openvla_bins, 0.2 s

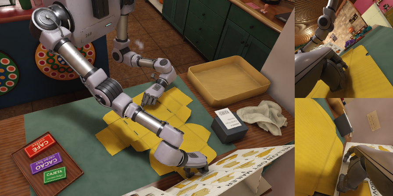R 212 310 929, 32 84 45, 85 -46 25, 22, tips 16 21 108, 23 73 110, 5 44 74, -11 40 66, -27 38 60. L -14 45 1181, -36 89 28, 47 -9 88, 0, tips 21 -44 80, 22 -63 129, 5 -44 74, -11 -40 66, -27 -38 60. Base. Camera 888, 5 -69 -72

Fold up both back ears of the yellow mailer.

128 128 128 128 128 128 81 128 128 128 128 128 128 128 128 128 128 128 128 128 128 128 128 128 128 128 128 128 0 128 128 128 128 130 126 128 128 128 128 128 128 128 128 128 128 128 128
